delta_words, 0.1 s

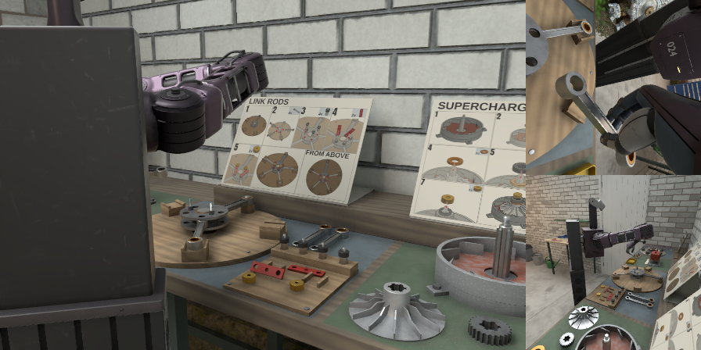R -324 219 1043, -35 93 14, 14 20 -97, 10, tips 12 29 104, 20 51 105, 5 52 105, -9 36 47, -18 35 43. Base. Camera 384, 0 22 98, 100 1 0

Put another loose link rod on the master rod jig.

R right 18 down 36 near 30 tipnear 10 ccw 10 tipleft 9 close 10t501516494i498491497m500491496r500500500l500500500 B500500500
